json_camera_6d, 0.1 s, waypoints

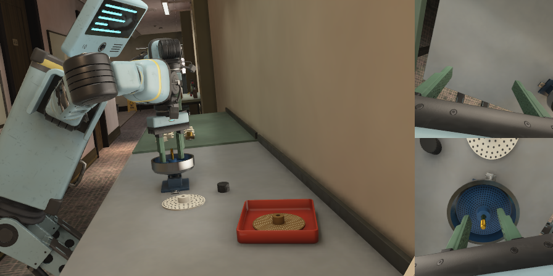R -102 52 1142, 9 98 17, -84 17 -51, 48. L -119 -119 1470, 9 98 17, 27 14 -95, 110. Base. Camera 333, -9 -98 -17
{"right": {"position": [-0.102, 0.052, 1.142], "rotation": [0.530, 0.095, -0.843, -0.843, 0.167, -0.511], "gripper": 0.048}, "left": {"position": [-0.119, -0.119, 1.470], "rotation": [0.959, -0.133, 0.250, 0.269, 0.144, -0.952], "gripper": 0.110}, "base": [0.000, 0.000, 0.000]}

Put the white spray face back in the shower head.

{"right": {"position": [-0.104, 0.022, 1.136], "rotation": [0.523, 0.085, -0.848, -0.847, 0.163, -0.506], "gripper": 0.048}, "left": {"position": [-0.119, -0.119, 1.470], "rotation": [0.959, -0.134, 0.250, 0.269, 0.144, -0.952], "gripper": 0.110}, "base": [0.000, 0.000, 0.000]}
